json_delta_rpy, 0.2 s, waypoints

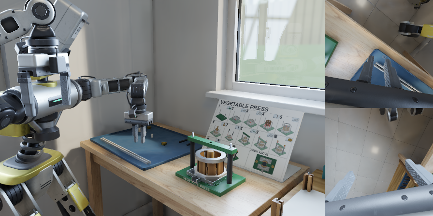R 330 -301 404, 0 0 -100, 0 100 0, 110. L 344 187 152, 0 -1 -100, -99 12 -1, 23. Base. Camera 780 -809 535, -31 93 -22, 95 31 -2

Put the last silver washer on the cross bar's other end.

{"left": {"position": {"x": -11.1, "y": 19.4, "z": -31.0}, "rotation": {"roll": 0.0, "pitch": 0.0, "yaw": -9.0}}}
